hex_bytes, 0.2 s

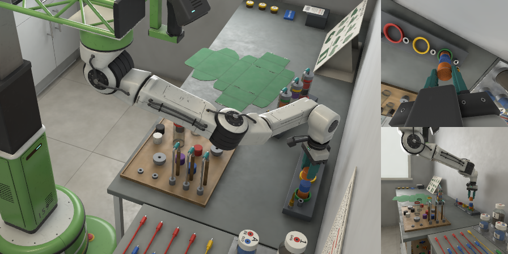R 467 1164 1155, -1 100 0, 24 0 -97, 35. Base. Camera 2121, 4 65 76, 100 -6 0

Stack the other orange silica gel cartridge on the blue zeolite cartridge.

82582685B804801818AB5800800800
